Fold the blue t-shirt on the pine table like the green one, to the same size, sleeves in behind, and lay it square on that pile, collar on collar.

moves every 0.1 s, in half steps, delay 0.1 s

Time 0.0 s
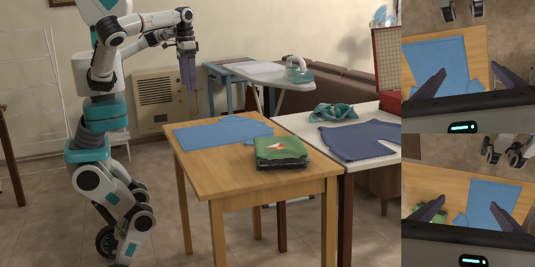C518 R482571633500600500477500597128e423509588 L474589723500600500477500597128e433531785

hold
B500500498
B500500492
B500500484
B500500477
L501500498 B500500469
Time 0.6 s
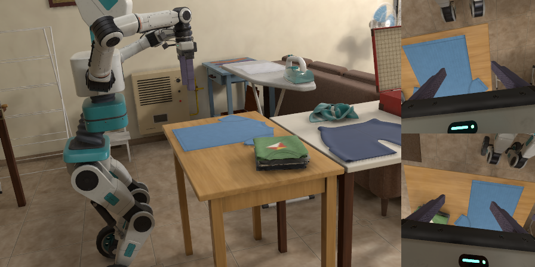C518 R480571629500600500480500598128e420509586 L475589719500600500480500598128e436531783

R499500498 B500500462
R499500498 B500500455
B500500449
B500500443
B500500438
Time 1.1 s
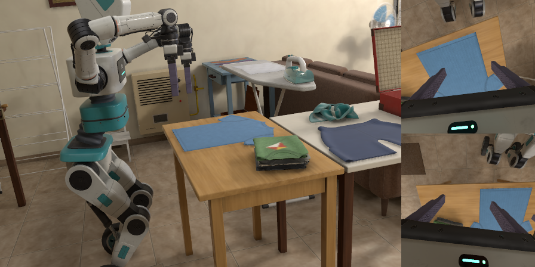C518 R465571609500600500499500600128e396509578 L477589697500600500499500600128e452531767

L499500498 B500500434
B500500430
R498500499 B500500426
B500500423
B500500421
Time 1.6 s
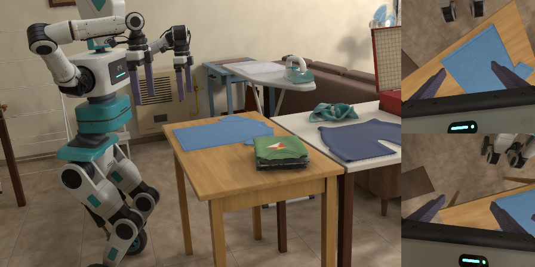C518 R440571587500600500524500597128e370510574 L474589670500600500524500597128e465531747

B500500419
B500500419
B500500420
B500500421
B500500422
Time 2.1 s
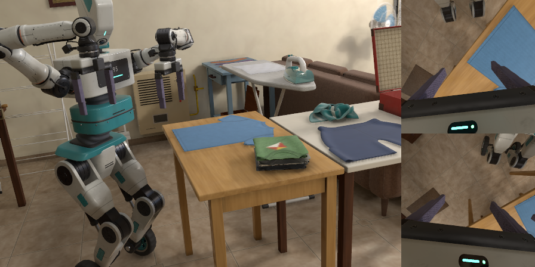C518 R398571569500600500555500583128e324510582 L459589635500600500555500583128e477531708

B500500425
B500500428
B500500432
B500500436
B500500441
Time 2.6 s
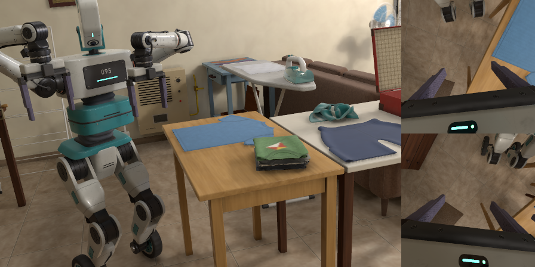C518 R362571566500600500576500565128e295510598 L438589613500600500576500565128e475531677

B500500447
L502500501 B500500454
B500500460
R502500499 B500500467
B500500474
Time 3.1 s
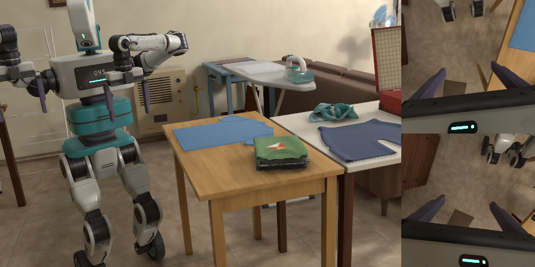C518 R341571568500600500586500552128e281510610 L424589602500600500586500552128e471531662

B500500482
L502500501 B500500489
R502500501 B502500496
B511500500
B526500501
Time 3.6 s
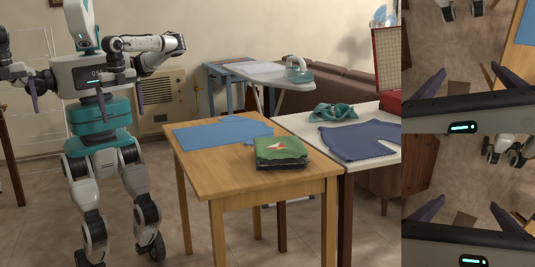C518 R336571569500600500588500547128e276509615 L420588599500600500588500548128e469531655

B541500500
B550500500
B551500500
B546500500
B535500500
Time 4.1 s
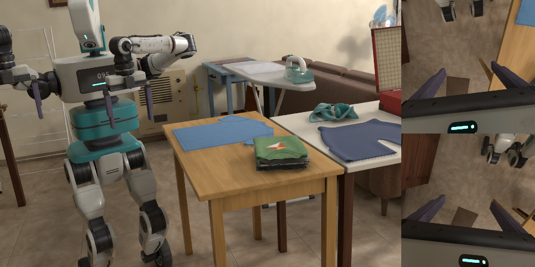C518 R349571545500600500588500548128e289509591 L433589576500600500588500548128e482531632

B519500500
B505500501
B499500506
R499498502 B500500514
B502500522
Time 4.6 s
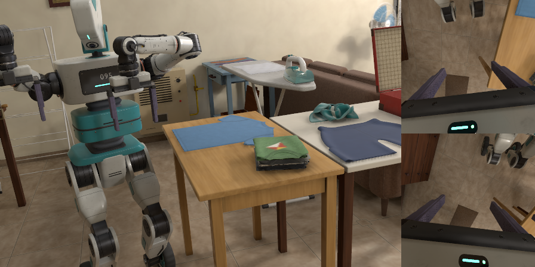C518 R353571541500600500587500549128e293509585 L437588573500600500587500549128e486531629

B503500529
R502500501 L501500502 B504500536
B505500543
B506500550
B506500555
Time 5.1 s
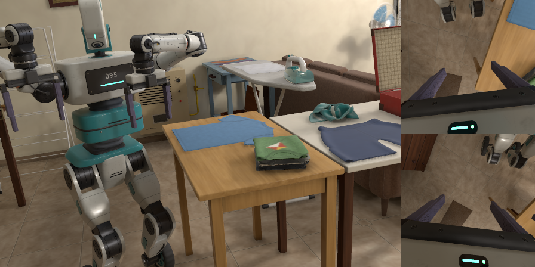C518 R372571536500600500580500560128e304509574 L450589579500600500580500560128e490531640

L502500501 B507501560
B507501566
R502500501 L502500501 B507500570
R502500501 B507500573
B508501576
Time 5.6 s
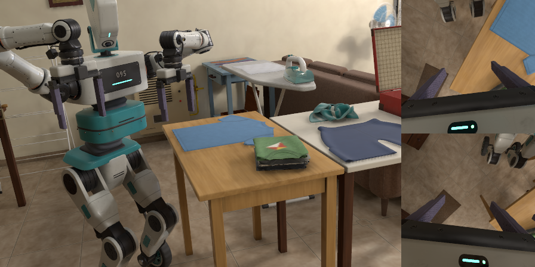C518 R412571535500600500560500580128e339509551 L475589598500600500560500580128e497531669

B508501579
B509500580
B509500580
B508501580
B508501580
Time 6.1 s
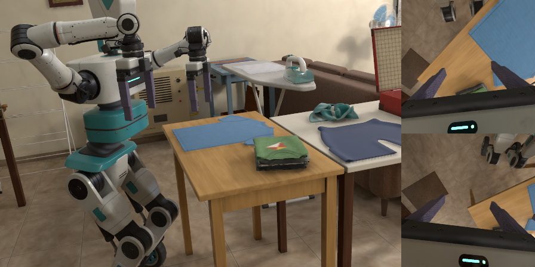C518 R454571546500600500532500595128e380509540 L495589626500600500532500595128e494531701

B508501579
B508501576
B508500573
B507500569
B506500565
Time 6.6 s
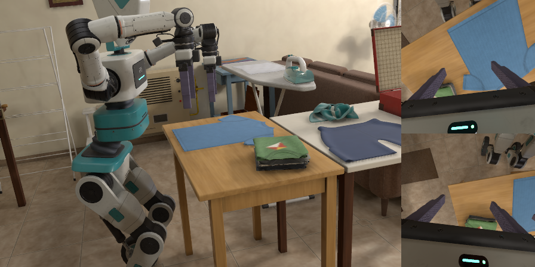C518 R489571569500600500504500600128e420509541 L505589657500600500503500600128e483531728

B506501560
B506500555
B505500549
B505500543
B504500536
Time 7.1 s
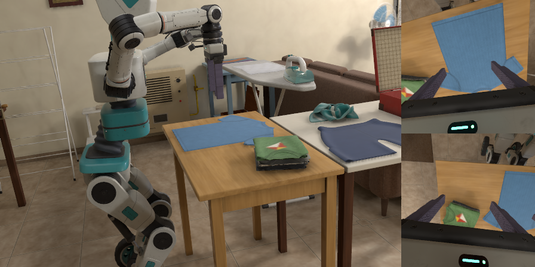C518 R509571591500600500483500599128e447509549 L507589680500600500483500599128e470531745

R501500498 L501500498 B503500529
R499500498 B502500521
B501500513
R499500498 B501500506
B506500501
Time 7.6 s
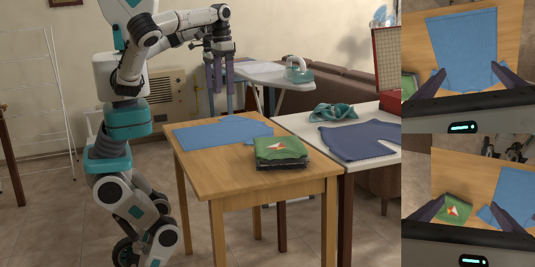C518 R515571599500600500476500597128e456509552 L506589688500600500476500597128e465531750

B514500500
B519500500
B513500500
hold
hold
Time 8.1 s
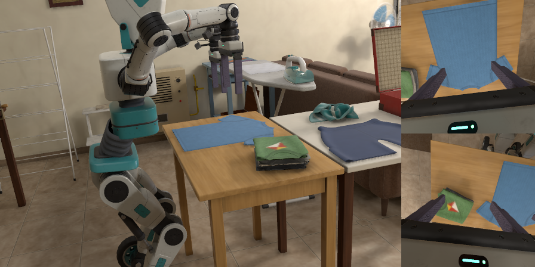C518 R521571600500600500476500597128e462509554 L513589689500600500476500597128e471531751

hold
hold
hold
hold
hold
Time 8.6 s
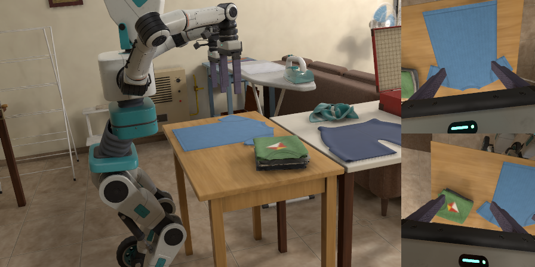C518 R520571600500600500476500597128e461509554 L512589689500600500476500597128e471531751

R499502502502502501500
R501504504506504500500
R500506508510506501500
R501508513516510502500e493508488
R502510517520514501500e490512485
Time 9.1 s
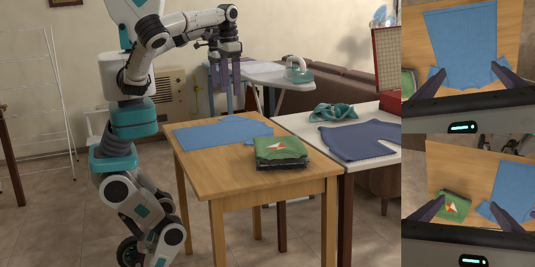C518 R520572602499600508481492598128e461511552 L512589689500600500476500597128e471531751

R502510523527518501500e487520480
R505512528532522503500e486526475
R507508533536526504500e487530472
R510504538542528505500e488536470
R513500543547532509500e486542469
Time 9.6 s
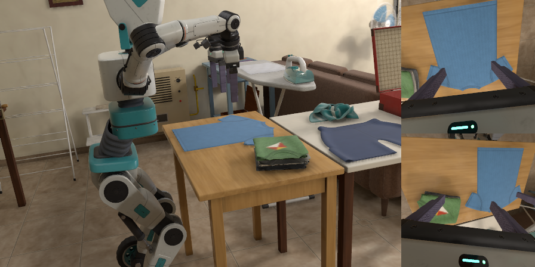C518 R522574610502592539504460592128e457518545 L512589689500600500476500597128e471531751

R519494545551536512500e486548469
R526486547554538513500e488554468
R532480548559542518500e488560468
R539474546564544524500e491564473
R547468540569546529500e492574475
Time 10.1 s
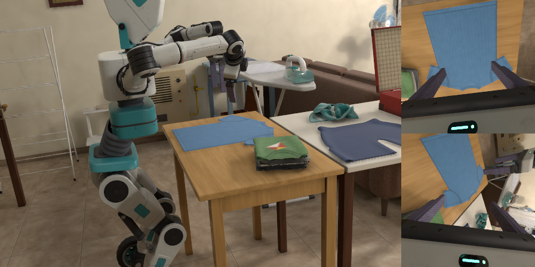C518 R530570623513559580543424549128e454534536 L512589689500600500476500597128e471531751

R555464532571546536500e498580479
R561468525573546543500e502586484
R569476519575546550500e505590489
R574488516575542558500
R577506515575538566500e523592508
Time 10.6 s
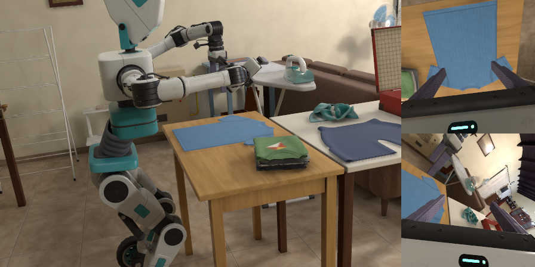C518 R548563630538507592580448471128e455558533 L512588689500600500476500597128e471531751

R577532521575534575500e525588515
R570556538571530582500e534588526
R556582559564522590500e541588538
R540600582558516597500e547580546
R522602591550514597500e551560549
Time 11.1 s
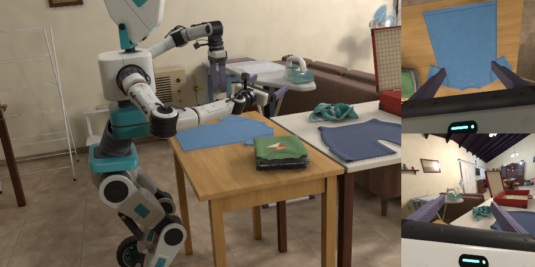C518 R565581644563495577570547446128e466582542 L512589689500600500476500597128e471531751

R509586581538510589500e545536541
R501562556522508577500e538510529
R495546534513506566500e533490517
R490532520508504560500e528478510
R479528517506502562500e527470507
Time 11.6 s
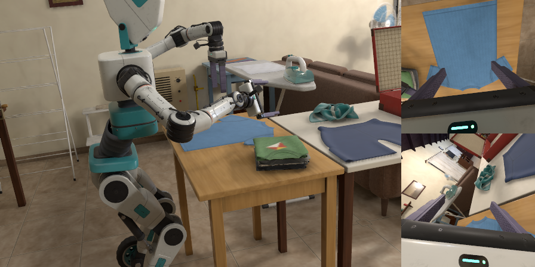C518 R565597658564522574518589458128e475586549 L512589689500600500476500597128e471531751

R465532521507504571500e530470512
R459538522511512586500e534472518
R467540514515522589500e534476520
R481538503513532580500e530480521
R488534497509538571500e527484522
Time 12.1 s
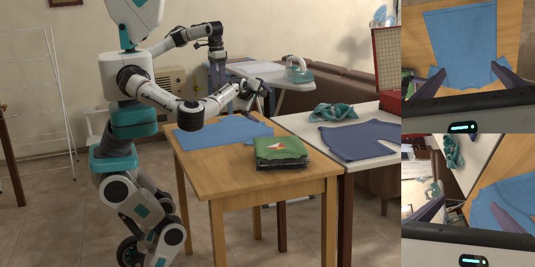C518 R557608663542557570439575475128e485578554 L512589689500600500476500597128e471531751

R493530494507540566500e526480520
R494528492506542562500e524480519
R494524490502546559500e523482521
R494520486499548556500e523478521
R492518483498550551500e520478518
